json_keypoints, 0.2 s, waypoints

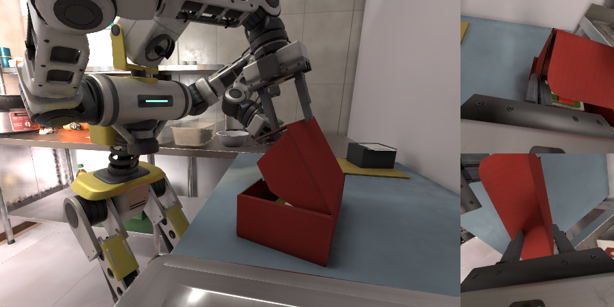R 496 -7 212, 35 1 -94, 94 2 35, 55. L 477 118 131, 86 7 -51, 9 -100 2, 2. Base. Camera 637 -424 249, -53 81 -24, 83 55 1
{"right": {"points": [454.2, -8.1, 324.2, 461.2, -7.7, 198.7, 531.3, -6.2, 224.9]}, "left": {"points": [373.9, 110.1, 192.5, 477.8, 107.0, 131.4, 475.7, 129.1, 130.9]}, "base": [0.0, 0.0, 0.000]}

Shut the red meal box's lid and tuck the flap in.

{"right": {"points": [456.9, -7.4, 302.4, 463.3, -7.4, 176.8, 534.0, -5.8, 203.1]}, "left": {"points": [374.3, 109.7, 193.4, 477.6, 107.3, 131.6, 475.8, 127.4, 131.1]}, "base": [-0.1, 0.0, 0.000]}
